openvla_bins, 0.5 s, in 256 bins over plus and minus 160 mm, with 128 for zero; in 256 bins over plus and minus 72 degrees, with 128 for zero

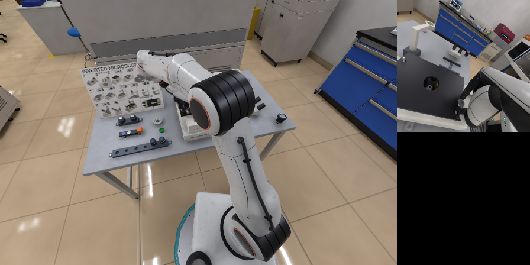R -56 -123 771, 0 59 81, 100 1 0, 13, tips 22 42 176, 22 87 178, 10 64 98, -14 59 88, -31 58 80. Base. Camera 1434, 0 -60 -80

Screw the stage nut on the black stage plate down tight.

128 128 128 128 128 128 4 113 136 128 142 121 128 128 128 128 128 128 128 128 128 128 128 128 128
